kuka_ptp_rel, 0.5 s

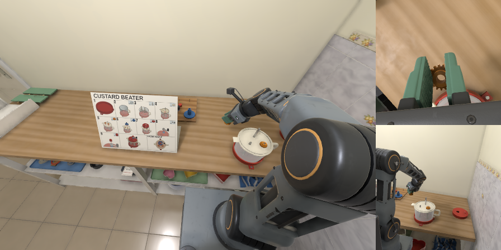R joints 12 0 121 41 53 87, 456 18 181, 31 47 -83, 84 -54 0, 18. Torso joints 463. Base. Camera 17 173 627, 65 5 -76, 8 -100 0

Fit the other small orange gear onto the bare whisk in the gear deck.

PTP_REL {A1 20.26, A2 -3.94, A3 6.29, A4 -2.53, A5 11.56, A6 -20.05}
GRIP(0.4)
